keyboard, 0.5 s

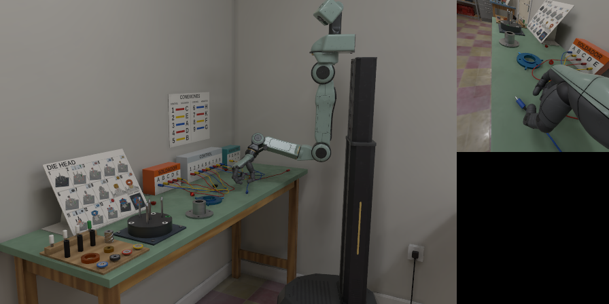R 85 545 2097, 14 94 -31, -92 0 -39, 13, tips 22 33 129, 24 80 131, 8 52 89, -13 49 79. Base. Camera 586, 0 18 98, 100 0 0

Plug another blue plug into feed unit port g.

> d8 f34 s21
